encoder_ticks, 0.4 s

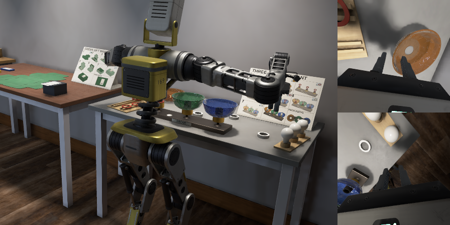R joints 106 109 -91 121 -87 104 -131, 250 -470 198, 0 0 -100, -60 -80 0, 28. L joints 72 54 -76 80 78 -72 -84, 553 330 82, 24 -8 -97, 91 -31 26, 41. Torso joints 402. Base. Camera -1179 -831 599, 81 51 -30, 54 -84 5
3254,3294,1009,3426,1055,3235,556,28,2867,2659,1180,2954,2938,1224,1094,41,402,0,0,2048

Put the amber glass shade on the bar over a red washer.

3254,3294,1009,3426,1055,3235,556,28,2836,2630,1174,2911,2924,1263,1081,41,402,0,0,2048
